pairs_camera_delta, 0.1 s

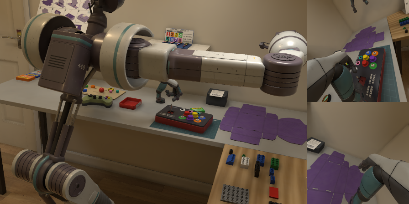R 606 -92 1545, -5 93 36, 61 -26 75, 119, tips 21 -14 152, 30 130 154, 6 130 155. L 79 -3 1720, -5 93 37, -96 7 -28, 23, tips 24 -28 133, 25 -88 136, 9 -55 93. Base. Camera 729, 5 -93 -36

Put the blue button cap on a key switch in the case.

R: position x=+0 y=+1 z=+0 thumb thumb_x=+0 thumb_y=+0 thumb_z=+0 | L: position x=-47 y=-14 z=+32 rotation rx=+0.2 ry=-2.0 rz=-0.3 grip=-1 thumb thumb_x=+0 thumb_y=+0 thumb_z=+0 index index_x=+0 index_y=+0 index_z=+0 middle middle_x=+0 middle_y=+0 middle_z=-1 | base forward=+0 left=+0 turn_left=+0.0
